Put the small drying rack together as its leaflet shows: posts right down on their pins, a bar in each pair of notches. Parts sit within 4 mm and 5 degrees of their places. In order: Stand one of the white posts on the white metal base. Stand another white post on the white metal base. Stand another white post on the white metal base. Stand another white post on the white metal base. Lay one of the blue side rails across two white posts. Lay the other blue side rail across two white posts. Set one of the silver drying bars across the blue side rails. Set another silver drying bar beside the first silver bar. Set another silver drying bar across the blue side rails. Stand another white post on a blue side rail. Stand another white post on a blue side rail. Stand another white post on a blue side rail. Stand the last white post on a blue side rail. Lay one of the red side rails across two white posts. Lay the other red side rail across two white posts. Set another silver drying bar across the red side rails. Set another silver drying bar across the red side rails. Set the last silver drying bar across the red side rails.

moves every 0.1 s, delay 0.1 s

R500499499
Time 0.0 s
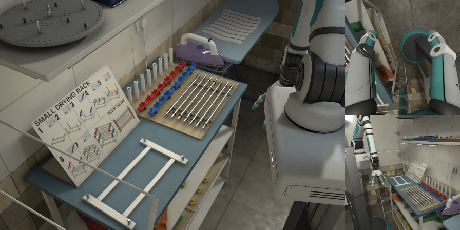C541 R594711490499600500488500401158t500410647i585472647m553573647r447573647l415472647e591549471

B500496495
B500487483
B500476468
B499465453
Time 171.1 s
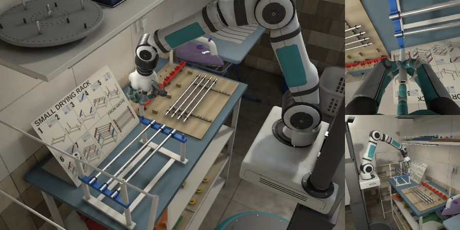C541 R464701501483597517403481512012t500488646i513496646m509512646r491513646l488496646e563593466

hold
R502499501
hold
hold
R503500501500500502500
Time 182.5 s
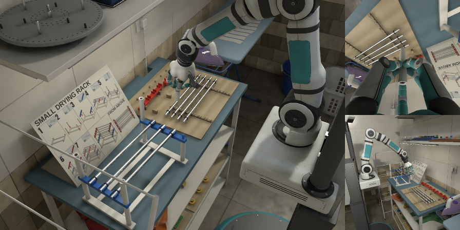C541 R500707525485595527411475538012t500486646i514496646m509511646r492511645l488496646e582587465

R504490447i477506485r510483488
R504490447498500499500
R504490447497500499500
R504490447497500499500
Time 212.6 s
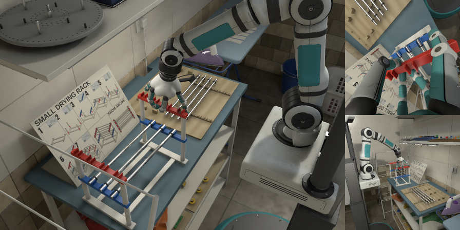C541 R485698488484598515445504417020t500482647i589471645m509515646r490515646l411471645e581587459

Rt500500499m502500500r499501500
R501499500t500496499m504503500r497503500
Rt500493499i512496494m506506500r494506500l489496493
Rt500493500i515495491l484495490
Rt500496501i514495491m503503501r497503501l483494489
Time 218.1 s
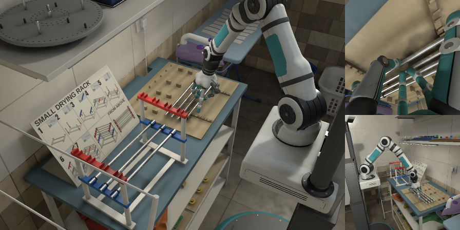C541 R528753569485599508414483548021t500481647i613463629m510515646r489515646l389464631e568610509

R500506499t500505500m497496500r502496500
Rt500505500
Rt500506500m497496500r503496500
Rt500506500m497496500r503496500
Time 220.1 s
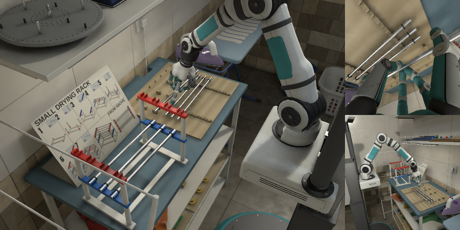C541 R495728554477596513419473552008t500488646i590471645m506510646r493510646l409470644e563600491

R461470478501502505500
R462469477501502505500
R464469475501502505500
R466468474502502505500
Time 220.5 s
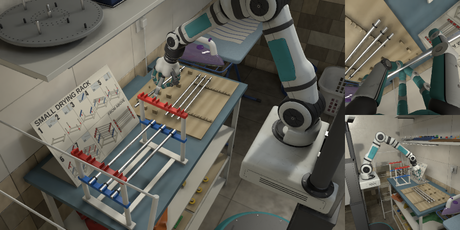C541 R478715544471594516423467555008t500488646i589471645m506510646r493510646l410471645e563597483

R468466473502502506500
R471465471502502506500
R474464470502502506500
R476464467502501506500r506487491
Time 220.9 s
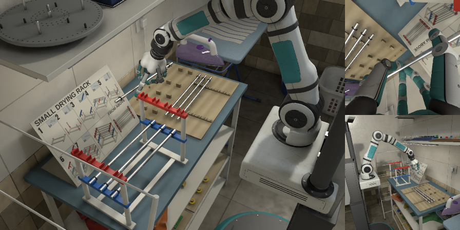C541 R464700531464591520428459556008t500488646i589471645m506510646r493510646l410471645e565594474

R478465465502501505500
R480468462502501504500m494485491
R482473458502501503500
R483479454
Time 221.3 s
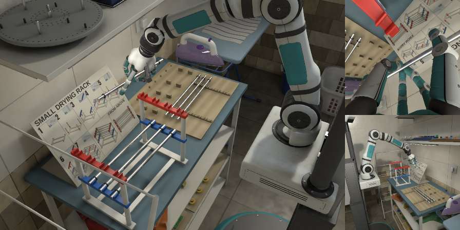C541 R454686514459588524431453555008t500488646i589471645m506510646r493510645l410471645e568591467

R485484452500499500500
R488491450500498498500r505487492
R490498448499498496500
R492504447498498494500
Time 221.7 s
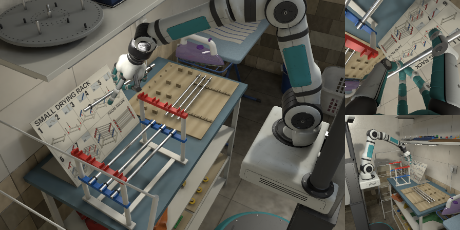C541 R448682492461589524429455554008t500488646i589471645m506510646r493510645l410471645e567591461

R494507448498497494500
R495508451498497494500
R496509455498498494500
R497510464498498496500
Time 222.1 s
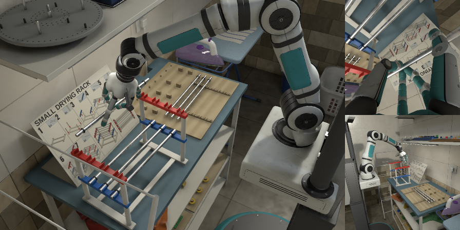C541 R445686470469593521423463553008t500488646i589471645m506509646r493509645l410471645e560594456

R498510476498499498500
R500505488
R501500497499499499500
hold
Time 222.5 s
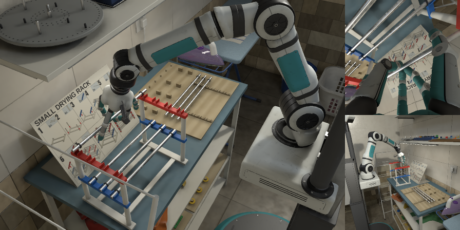C541 R444689463472594519422466552008t500488646i589471645m506509646r493510645l410471645e558595455

R502499501
Rt500520487m495484490r504487492
hold
R502499501
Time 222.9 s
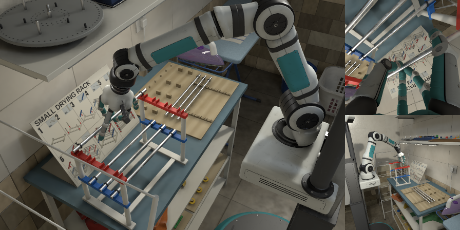C541 R444689463472594518421466552008t500488646i589471645m507509646r493510645l410471645e558595455

hold
R502498501
R502498501
hold
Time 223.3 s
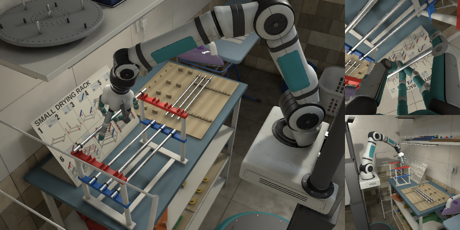C541 R444689463472594518421466552008t500488646i589471645m507509646r493510645l410471645e558595455

hold
R502500501
R502500502r503486493
R501500503500501501500
R501501503
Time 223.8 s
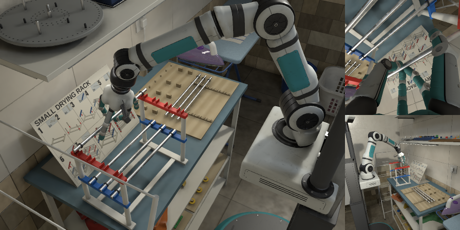C541 R444690464471594518422466552008t500488646i589471645m506509646r493509646l410471645e558595455

R502503502500500500500
R502504501
R502506501
R501507501
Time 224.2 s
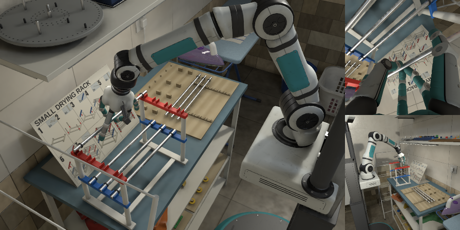C541 R444692464472594518422466552008t500488646i589471645m506509646r493509646l410471645e557595455

R501507500
R502506500
hold
hold
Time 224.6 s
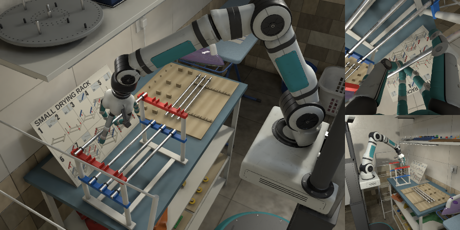C541 R444695464471594519422466552008t500488646i589471645m507509646r493509646l410471645e556596455

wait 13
Rm496484490r502486492
hold
hold
Rt500511494m498492496r501493497
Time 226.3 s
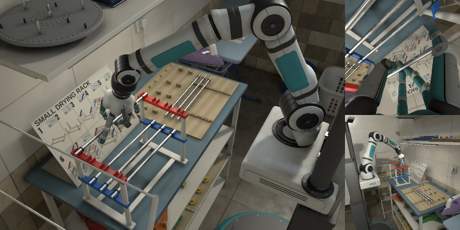C541 R444695464471594519422466552008t500488646i589471645m506509646r493509645l410471645e556596455

Rt500501500m500500501r500500501
R501498501t500499500m500501500
Rm501500500r499500500
Rt500500499m501500499r499500499
Rt500499499m501501499r499501499
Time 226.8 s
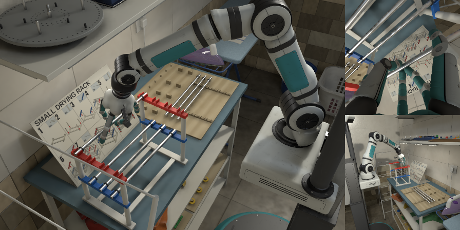C541 R444694465472594519422466552011t500485647i589471645m507511647r492511647l410471645e556596455

Rt500497499m503503499r497503499
R502498500t500496499r497503499
R505492499t500497500m502502500r498502500
R508485501t500499500i511496494l489497494
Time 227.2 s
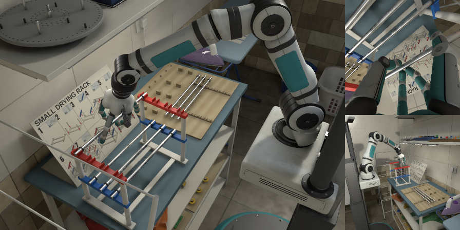C541 R444694464472594519422466552018t500482646i589471645m510513645r490513645l410471645e557595455

R517483514i513496492m501501501r500501501l484495491
R525483528499499499500i517494490l484495490
R529484537498499498500i515495489l488496491
R530486542498499498500i511496492l491497493
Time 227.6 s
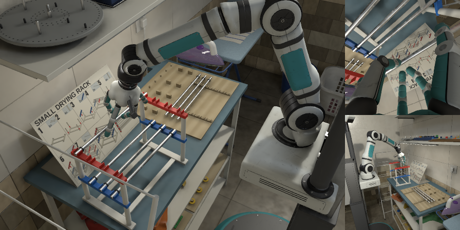C541 R452687472472594517421467552020t500482646i604466637m510514646r490514646l395466636e567591458

R531489544498499498500i505498495
R531491544498499498500l496499496
R532493544499499498500i504499496
R532496544499499497500
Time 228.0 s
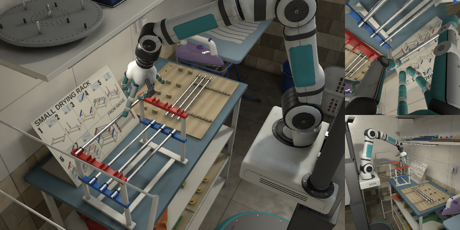C541 R465683491474596514419471552020t500482646i609464633m511514646r490515646l389464630e576588461

R532501544499499497500i504499496
R531506544499499498500
R530511543499499499500
R530514542499499499500
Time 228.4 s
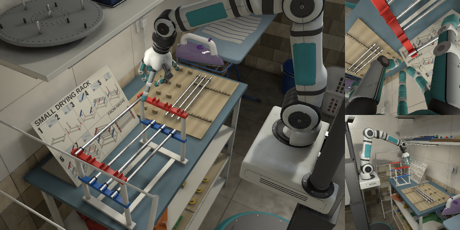C541 R479684510477597511418474551020t500482646i609464633m511514646r490515646l388464629e580588464

R529518540499499498500
R528522539499500498500
R527526538
R527527537500500499500
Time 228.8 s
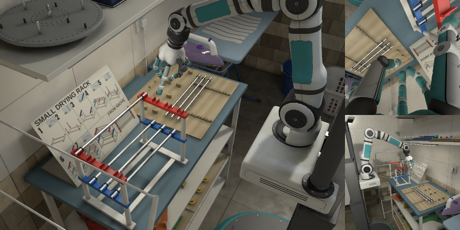C541 R491694528479597509417477550020t500482646i609465633m511514646r490515646l388464629e579589470

R527529536500499499500
R526531535500499498500
R525533534
R524534534500500499500
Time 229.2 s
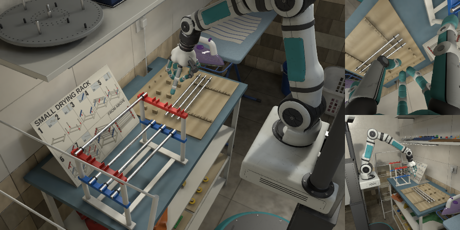C541 R502707544481598507415479549020t500482646i609465633m511514646r490515646l388464629e575592479

R523535532501500498500
R522536531
R522537530501500499500
R522538530501499499500
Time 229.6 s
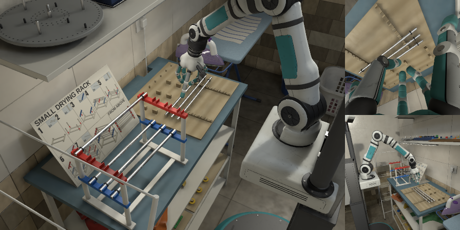C541 R512724558482598508415481549020t500482646i609465633m511514646r490515646l388464629e570598492

R520537528501499498500
R518534524
R513528518
R509522511
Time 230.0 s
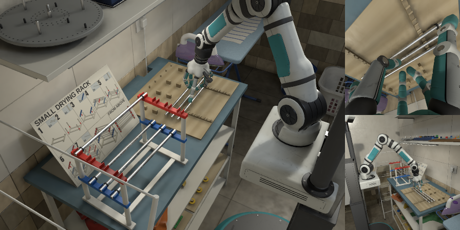C541 R520740570484598507414483548020t500482646i609465633m511514646r490515646l388464629e568606505

R505511505
hold
R500499499
hold
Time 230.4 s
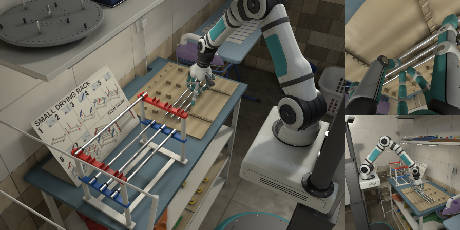C541 R522744572484598508414482548020t500482646i609465633m511514646r490515646l388464629e567608507

hold
R501499499
R501503499
R500510501500500499500
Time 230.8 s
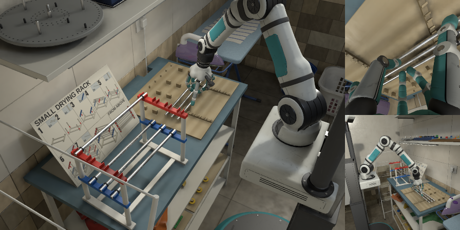C541 R522745572484598508414482548020t500482646i609465633m511514646r490515646l388464629e567608507

R500516501
R500518500
R501516500
R501513499
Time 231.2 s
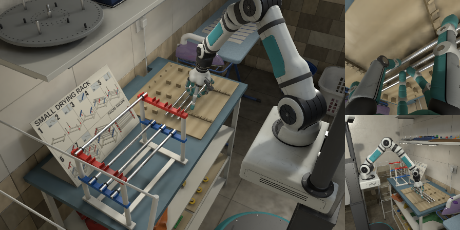C541 R522752572485599508414484548020t500482646i609465633m511514646r490515646l388464629e565613511

R501508499t500503500m498498500r501498500
R500504499t500504500m497497500r502497500
Rt500504500m497496500r502497500
Rt500504500m497496500r503496500
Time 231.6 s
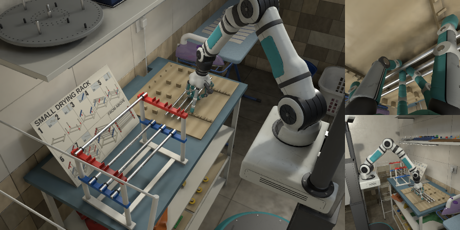C541 R521755572485599508414483548014t500485646i609465633m508512647r491512646l388464629e564614512

Rt500504500m497496500r503496500
Rt500499500m500500499r503496500
Rt500504497m498496497r502497497
Rt500512493i501500499m494491494r505492494l502500502
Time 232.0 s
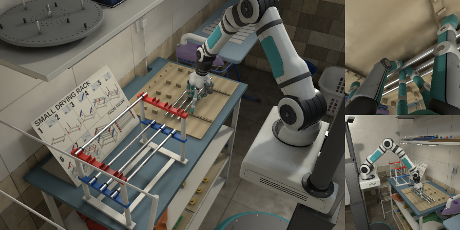C541 R521755572485599508414483548011t500485647i609465633m508511647r493511647l388464629e564614512

Rt500519489i498501502m491486491r508488490l504501504
Rt500519488i495502504m491486490r509487490l506502505
Ri495502504l506502505
Ri495501504l506502505
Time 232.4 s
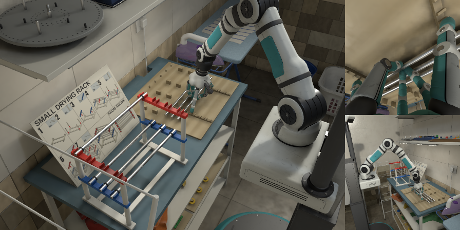C541 R521755572485599508414483548008t500488646i605466636m506510646r494510646l393465634e564614512

R500499499i494501504r508487491l506502505
Rt500517489l506502504
Rl506502504
Ri496501503l507502504
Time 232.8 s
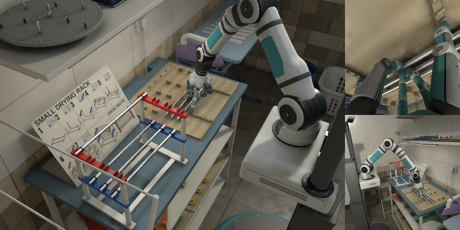C541 R521755572485599508414483548008t500488646i601468639m506510646r493510646l398467638e564614512

R501499499
R501493499l507502504
R500486498i499500500l507502504
R498476494500500501500m492486491l506502503
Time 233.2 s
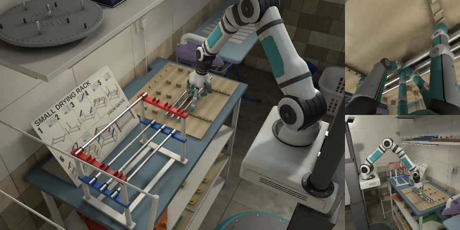C541 R521752572485599508414483548008t500488646i598468641m506510646r493510646l404469641e565612510

R495468488499500501500r507487491l505501503
R492461482498501501500
R489457478497501502500l504501502
R487455475497501502500
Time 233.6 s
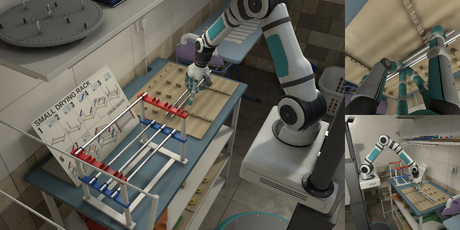C541 R517736565483598506415483549008t500488646i594469644m506510646r493510646l409470644e568603500

R487455475497501502500
R487456474496500502500
R487456474496500502500
R486457473497501502500
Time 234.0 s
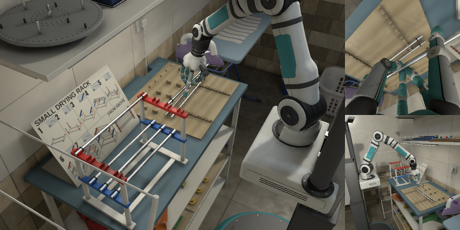C541 R511717553481598502416482551008t500488646i594470644m506510646r493510646l411471645e573595487

R486458472497501501500m493485490
R485459471497501501500
R484460470
R484463469498500501500
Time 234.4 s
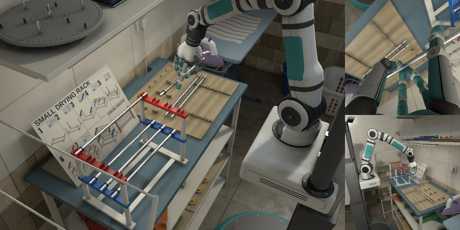C541 R504699541479598499417483553008t500488646i594470644m506510646r493510646l411471645e579590475

R484465469498500501500
R483467467
R481468465499501500500
R480470462500501500500
